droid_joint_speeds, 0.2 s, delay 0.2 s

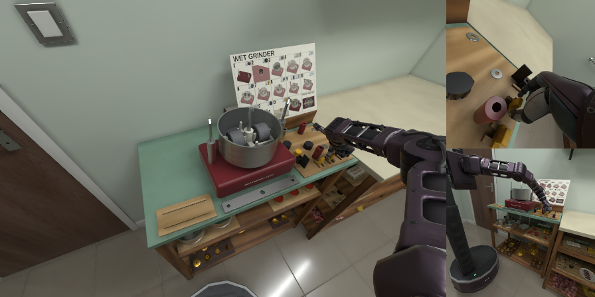R joints 88 56 -121 60 64 -59 97, 535 -524 863, 1 0 -100, 26 -97 0, 17, tips 12 19 105, 13 60 106, 5 37 63, -8 34 55, -18 33 50. Torso joints 668. Base. Head -8 46. Camera 131 -14 1390, 69 -9 -72, -14 -99 0

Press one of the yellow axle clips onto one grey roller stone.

[0.00, 0.00, 0.00, 0.00, 0.00, 0.00, 0.00, 0.94, 0.000, 0.017, 0.000, 0.000, -0.015, 0.001, 0.000, 0.000, 0.000, 0.000, 0.000, 0.000, 0.000, 0.000, 0.000, 0.000, 0.000, 0.000, 0.00, 0.00, 0.00]
